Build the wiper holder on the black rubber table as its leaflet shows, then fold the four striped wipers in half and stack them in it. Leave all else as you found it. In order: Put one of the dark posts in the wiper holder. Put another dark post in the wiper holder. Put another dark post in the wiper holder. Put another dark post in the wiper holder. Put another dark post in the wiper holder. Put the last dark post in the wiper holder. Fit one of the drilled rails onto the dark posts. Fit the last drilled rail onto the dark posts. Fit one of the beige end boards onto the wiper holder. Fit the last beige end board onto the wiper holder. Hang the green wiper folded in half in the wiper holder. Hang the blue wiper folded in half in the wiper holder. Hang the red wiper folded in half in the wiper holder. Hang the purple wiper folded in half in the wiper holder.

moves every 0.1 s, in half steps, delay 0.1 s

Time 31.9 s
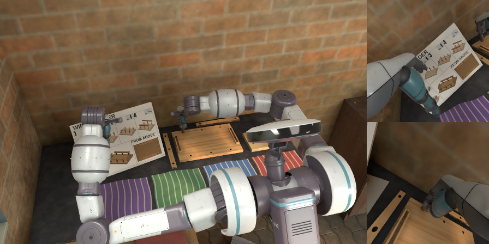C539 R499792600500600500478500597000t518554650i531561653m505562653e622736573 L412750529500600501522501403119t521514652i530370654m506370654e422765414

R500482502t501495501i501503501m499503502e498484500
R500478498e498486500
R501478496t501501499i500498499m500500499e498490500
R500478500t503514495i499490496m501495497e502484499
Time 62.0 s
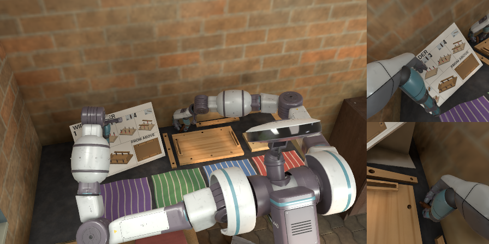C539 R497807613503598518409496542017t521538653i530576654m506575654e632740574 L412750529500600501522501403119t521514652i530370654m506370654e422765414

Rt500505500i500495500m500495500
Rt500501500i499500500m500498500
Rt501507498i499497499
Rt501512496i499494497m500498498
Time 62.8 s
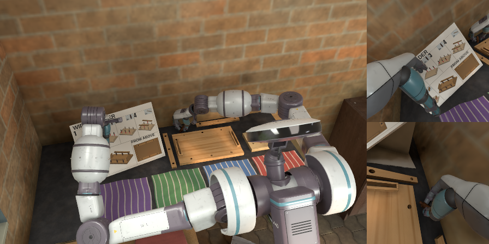C539 R497807613503598518409495542011t521541653i529573654m506573654e632740574 L412750529500600501522501403119t521514652i530370654m506370654e422765414

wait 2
Rt501513496
hold
Rt501515496i500491497m500496499
hold
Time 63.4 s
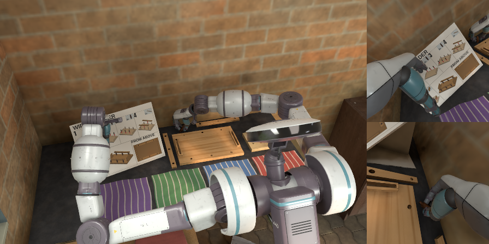C539 R497807613503598518409495542011t521541653i529573655m506572654e632740574 L412750529500600501522501403119t521514652i530370654m506370654e422765414

hold
R500492500
R500482498
R501464496
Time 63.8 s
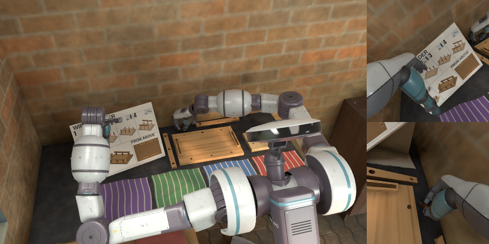C539 R497806613503598518409495542006t521545653i530572654m506571654e632739574 L412750529500600501522501403119t521514652i530370654m506370654e422765414

R502454492t501505499i500495499
R504440484t501499500i500499500e508466500
R505436477t501500500i500498500e513460499
R505448479500500502500t500496502i500502501m500500501e513466499
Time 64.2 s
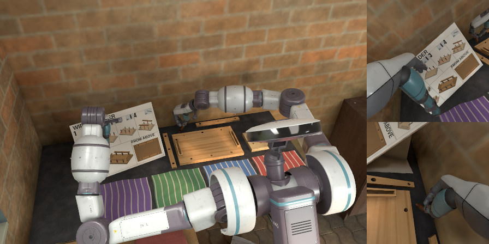C539 R498796611503598518409495542000t522551651i530567653m506568653e634735574 L412750529500600501522501403119t521514652i530370654m506370654e422765414

R503472488t500498502i500499501m500498501
Rt500499502m500497501
Rt500503501i500497501m500496501
Rt500502500i500499500m500499500
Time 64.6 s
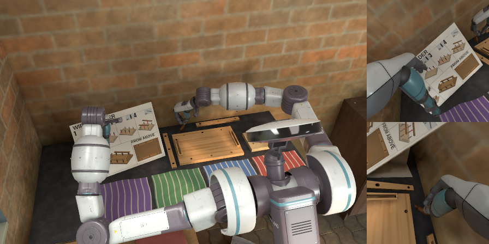C539 R498791609502598518410494542000t521549653i530567654m506566654e636731574 L412750529500600501522501403119t521514652i530370654m506370654e422765414

Rt501508497i500495498m500498499
R501498496t501513496i500491497m500496498
R499498487497498497500t501514495i500490497m500495498
R497496479495498495500t501505499i500495499m500498500
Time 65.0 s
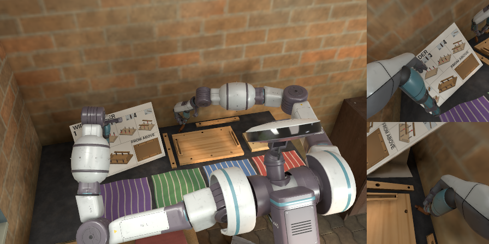C539 R499791608502598517409495542000t521552653i530566655m506563653e636731574 L412750529500600501522501403119t521514652i530370654m506370654e422765414

R494494474493498494500t501502500i499497499m500501501
R493494476493498496500t500501499i500498499
hold
R501500496t500502499
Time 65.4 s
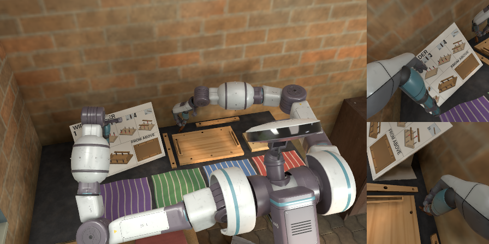C539 R497790603505599513409499541000t521551653i530566655m506564654e634730574 L412750529500600501522501403119t521514652i530370654m506370654e422765414

Rt500503499m500499500
hold
hold
Rt500499500i499503501m500499499
Rt499483503i498519504m501491487
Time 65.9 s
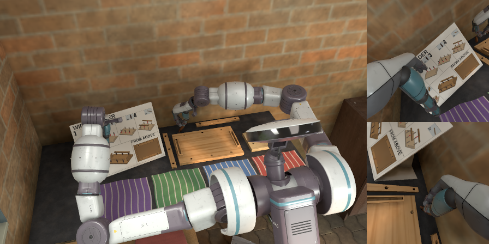C539 R498790603505599513409500541000t521551653i531565655m506563654e634730574 L412750529500600501522501403119t521514652i530370654m506370654e422765414

Rt499469504i496544503m502485465
Rt500448501i496553499m503490448
Rt502458499i494537497m502499457
Rt502469496i494525494
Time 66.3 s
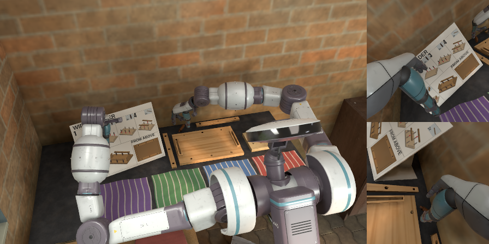C539 R498790603505599513409500541047t520513657i527612657m508548610e634730574 L412750529500600501522501403119t521514652i530370654m506370654e422765414

Rt501481496m500503493
Rm500502496
Rm500502496
Ri500501500
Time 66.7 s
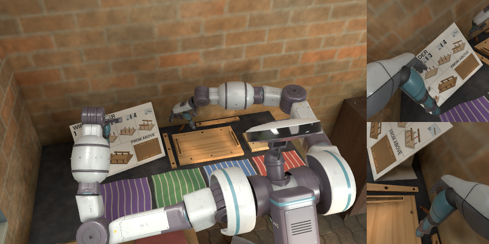C539 R498790603505599513409500541084t522487652i521629653m509553595e634730574 L412750529500600501522501403119t521514652i530370654m506370654e422765414

Rt500501500i500495502
Rt500504501i500489502
R500502502t500507502
R499504504t500509501i500491500
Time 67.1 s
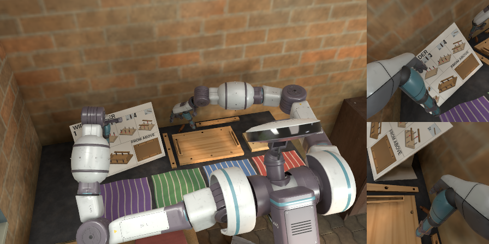C539 R498790603505599513409500541079t522489652i521621655m509554593e634730574 L412750529500600501522501403119t521514652i530370654m506370654e422765414

R499506504t500511501i500492500
R499506504t500511500i500490500
R499506506t500510499i500490500
R499508506t500509500i500489495
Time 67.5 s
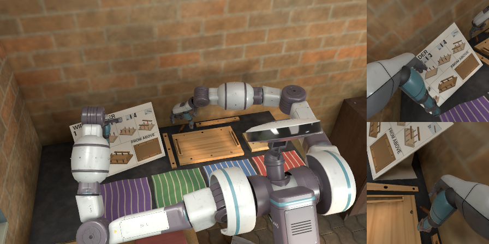C539 R497791604505599513409500541060t522502654i521610655m509554593e633731574 L412750529500600501522501403119t521514652i530370654m506370654e422765414

R499508506t500509499i501489489
R499508506t500509495i502490485
R499508506t501511488i503491485
R499508506t502511483i503491491
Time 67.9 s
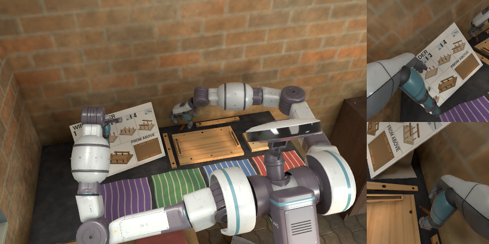C539 R497793605505599513409500541040t522514651i523595642m509554593e633732574 L412750529500600501522501403119t521514652i530370654m506370654e422765414

R499508506t502508485i502491496
R499508506t501507490i500497499
R499508506t500508496i500497500
R499508506t499499502
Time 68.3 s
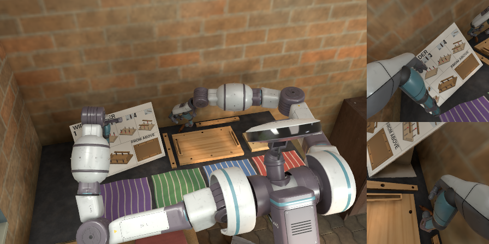C539 R497794606505599513409500541025t524525634i525587635m509554593e632733574 L412750529500600501522501403119t521514652i530370654m506370654e422765414

R499508506500500498500t500499503i501496499m500500498
R499508506t500497499i500499500m499500500e496496499
R499506506t500503498
R499506506t500506497m500500501
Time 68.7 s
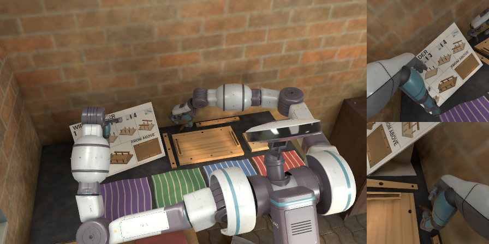C539 R497796608506599513409500541023t524525635i526584635m508554592e631733574 L412750529500600501522501403119t521514652i530370654m506370654e422765414

R499508506t500504498i500498499
R499508506t500500499i500500499
R499508506t500502500i500501500
R499508506t500502500i500498500m500500499
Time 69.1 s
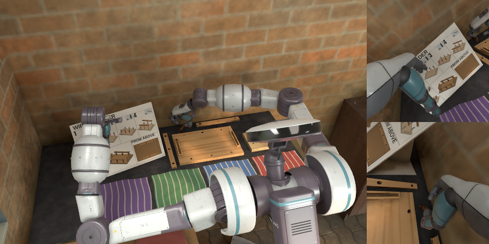C539 R497797609506599513409500541019t524529633i526584635m509554593e631734574 L412750529500600501522501403119t521514652i530370654m506370654e422765414

R499508506t501506499i501495499m500500496
R499506506t500500501i500501500m500500499
R499506506t500500501i500502501m500500501
R499508506m500500503
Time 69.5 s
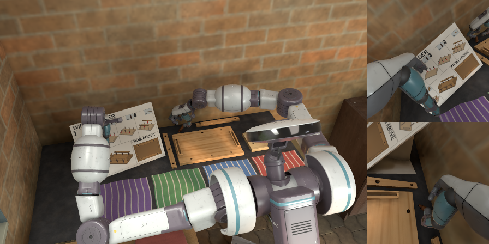C539 R496799610506599513409500541015t524533633i526582634m509554590e630735574 L412750529500600501522501403119t521514652i530370654m506370654e422765414

R499508506
R501508506
R501506506
R499506504
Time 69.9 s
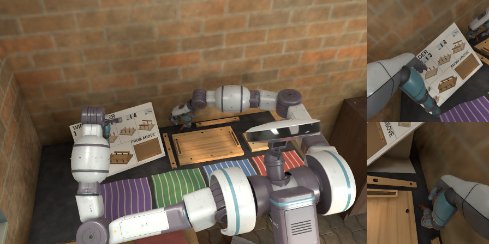C539 R496800611506599513409500541017t524532634i526584636m509554593e630736574 L412750529500600501522501403119t521514652i530370654m506370654e422765414

hold
R500502500
hold
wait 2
R500504502t500502500i500498500
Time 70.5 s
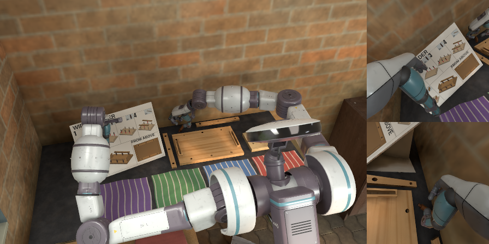C539 R496801612506599513409500541017t524532634i526584636m509554593e630737574 L412750529500600501522501403119t521514652i530370654m506370654e422765414

R500510502500502502500t500503499i500497499m500500499
R501518504499500504500t500502500i500498500m500501500
R503524505499500504500t500501499i500498499m500500499
R503526507501500504500t500504499i501496499m500500497e504512501
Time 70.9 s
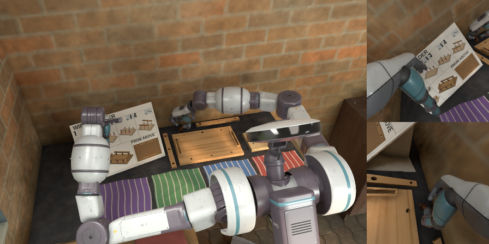C539 R496803612505599512409499541014t524534633i526582635m509554593e630738574 L412750529500600501522501403119t521514652i530370654m506370654e422765414

R501524504501500504500t499500500i500501500m500500501
R501520504t500499501i500501501m500500501
R501516502500500502500t500498501
R500508502500500502500i500501500
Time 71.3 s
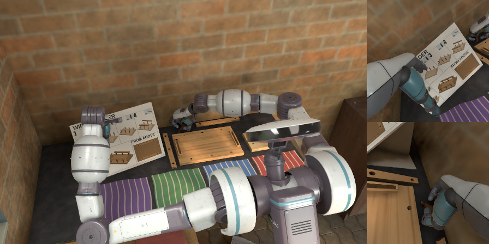C539 R496808613503599513409497541013t524535633i526582635m509554593e631741574 L412750529500600501522501403119t521514652i530370654m506370654e422765414

hold
R500498500
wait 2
R500502500
R500506500
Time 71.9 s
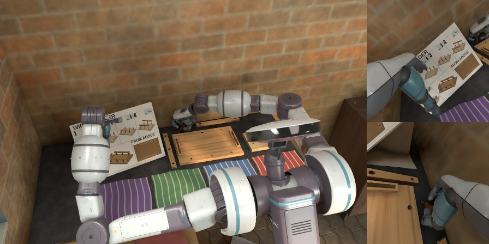C539 R496809613502599513409496541014t524534634i526582635m509554593e632742574 L412750529500600501522501403119t521514652i530370654m506370654e422765414

R500510500
R500510500
R500510500
R500508500
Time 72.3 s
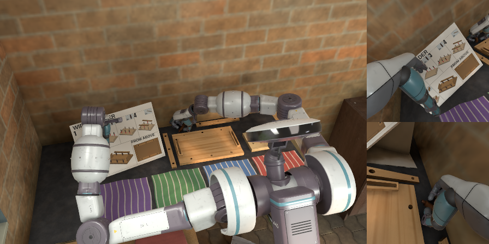C539 R496810613502599513409496541014t524534634i526582635m509554593e632743574 L412750529500600501522501403119t521514652i530370654m506370654e422765414

R500508500
R500508500
R500508500
R500506500
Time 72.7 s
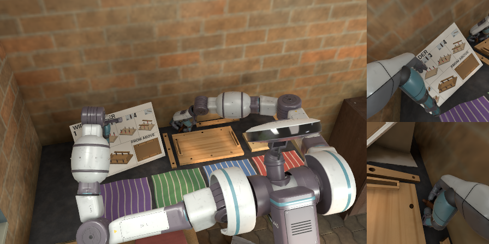C539 R496812613502599513409496541014t524534634i526582635m509554593e632744574 L412750529500600501522501403119t521514652i530370654m506370654e422765414

R500504500
R500504500
R500506500
hold
R500500500
hold
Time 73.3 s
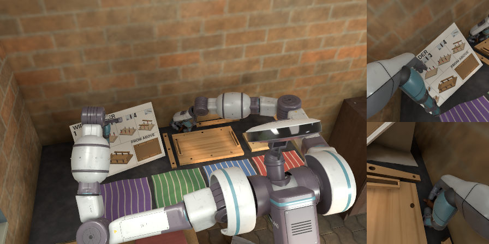C539 R496812613502599513409496541014t524534633i526582635m509554593e632744574 L412750529500600501522501403119t521514652i530370654m506370654e422765414

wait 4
Rt500502500i500499500
R500502500t500505500i500495500
hold
hold
Ri501495500
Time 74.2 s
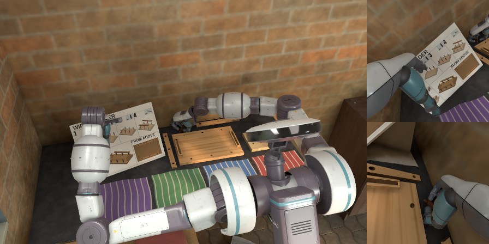C539 R496812613502599513409496541008t524538633i526579635m509554593e632744574 L412750529500600501522501403119t521514652i530370654m506370654e422765414

hold
Rt500501500i501496501
Rt500503500i500496501
R500504500t500500499i500499499
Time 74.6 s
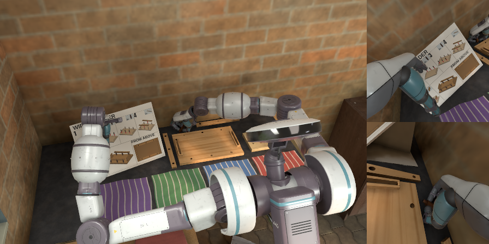C539 R496812613502599513409496541005t524539634i527575635m509554593e632744574 L412750529500600501522501403119t521514652i530370654m506370654e422765414

Rt500502498i500498498m500500496
R502504500
Rt500503499i500496499
Rm500500496
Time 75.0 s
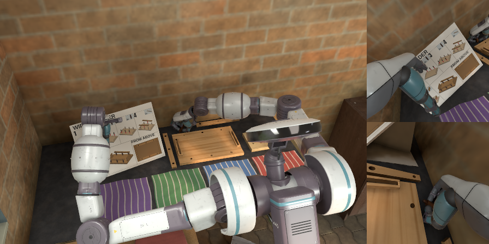C539 R496813613502599513409496541004t524540632i527575634m509554589e632745574 L412750529500600501522501403119t521514652i530370654m506370654e422765414

Rm500500496
R500502500m500500496
Rm500500496
Rt501503499m500500496
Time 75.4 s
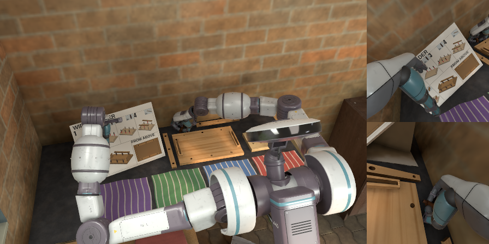C539 R496813613502599513409496541004t524540633i527574635m509554585e632744574 L412750529500600501522501403119t521514652i530370654m506370654e422765414

hold
hold
hold
hold
hold
